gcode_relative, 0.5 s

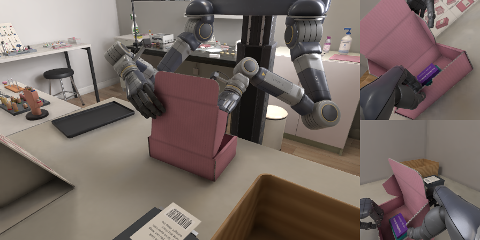R 557 -93 949, -22 61 -76, 84 52 17, 67, tips 17 6 125, 21 88 126, 4 87 125, -13 88 122, -27 90 109. L 455 33 845, 24 -4 -97, -95 19 -25, 0, tips 15 -42 123, 18 -54 126, 3 -53 124, -12 -51 122, -28 -50 109. Base. Camera 1107 312 1242, -76 -47 -45, -52 86 -2

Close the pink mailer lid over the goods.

T1 G91 G1 X-27.1 Y-1.0 Z-16.2 A-1.8 B-17.1 C1.9 S47.5
T1 M100 (thumb) -0.5 5.3 0.5
T1 M100 (index) -0.3 -3.0 -0.1
T1 M100 (middle) 0.0 -2.2 0.0
T1 M100 (ring) 0.1 -5.9 0.0
T1 M100 (little) 0.1 -5.1 -0.2
T2 G91 G1 X1.3 Y-0.2 Z0.4
